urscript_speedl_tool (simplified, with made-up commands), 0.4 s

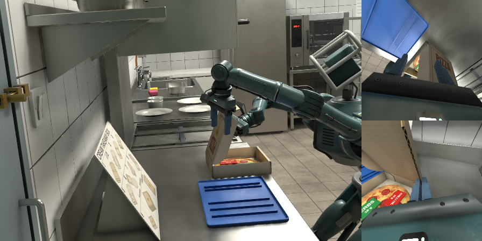R 130 459 1798, -86 22 -46, -51 -24 83, 4. L 117 363 1514, -5 98 20, -50 -20 85, 69. Base. Camera 575, -1 21 98, 100 7 0

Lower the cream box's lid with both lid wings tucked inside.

right: speedl(in_tool([0.000, 0.000, 0.000, 0.00, 0.00, 0.00]), a=5)
right: rq_move(241)
left: speedl(in_tool([-0.001, 0.017, -0.002, 0.03, 0.00, 0.00]), a=5)
left: rq_move(108)
set_base([0.000, 0.000, 0.000])
